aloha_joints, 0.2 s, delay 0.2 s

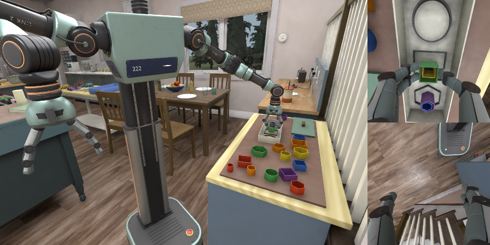R joints -19 111 130 -86 62 133, 363 -368 309, 0 0 -100, 0 100 0, 126, tips 0 -75 146, 12 74 147, -12 74 147. L joints -16 64 52 80 -61 -13, 258 718 54, 1 -1 -100, -90 -44 -1, 31, tips 0 24 145, 12 -24 146, -12 -24 146. Torso joints 842. Base. Camera 849 -337 534, -78 51 -36, 56 83 -5
[-0.285, 1.111, 0.910, 1.405, -1.061, -0.231, 0.25, 0.000, 0.024, 0.145, 0.012, -0.024, 0.146, -0.012, -0.024, 0.146, -0.335, 1.945, 2.269, -1.509, 1.077, 2.316, 1.00, 0.000, -0.075, 0.146, 0.012, 0.074, 0.147, -0.012, 0.074, 0.147, 0.842, 0.000, 0.000, 0.000]

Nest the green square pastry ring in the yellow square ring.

[-0.233, 1.072, 0.863, 1.357, -1.068, -0.258, 0.13, 0.000, 0.015, 0.143, 0.012, -0.016, 0.144, -0.012, -0.017, 0.144, -0.335, 1.944, 2.269, -1.509, 1.078, 2.316, 1.00, 0.000, -0.075, 0.146, 0.012, 0.074, 0.147, -0.012, 0.074, 0.147, 0.842, 0.000, 0.000, 0.000]
